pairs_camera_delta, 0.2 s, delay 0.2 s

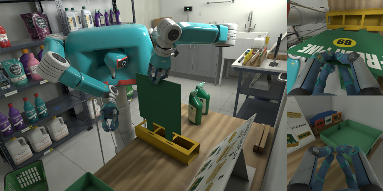R -139 133 769, 14 66 -74, -67 61 42, 11, tips 0 -12 123, 12 0 123, 0 12 123, -12 0 123. L 51 -62 784, -17 76 62, 99 15 9, 1, tips 0 7 122, 7 0 122, 0 -8 122, -7 0 122. Base. Camera 666, -8 -89 -44

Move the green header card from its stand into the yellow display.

R: position x=+0 y=+0 z=+0 grip=+1 thumb thumb_x=+0 thumb_y=+0 thumb_z=+0 index index_x=+0 index_y=+0 index_z=+0 middle middle_x=+0 middle_y=+0 middle_z=+0 ring ring_x=+1 ring_y=+0 ring_z=+0 | L: position x=+2 y=+6 z=+3 rotation rx=-0.1 ry=-0.1 rz=-0.1 grip=-1 thumb thumb_x=+0 thumb_y=-24 thumb_z=-19 index index_x=-34 index_y=+0 index_z=-34 middle middle_x=+0 middle_y=+34 middle_z=-32 ring ring_x=+35 ring_y=+0 ring_z=-32 | base forward=+0 left=+0 turn_left=+0.0
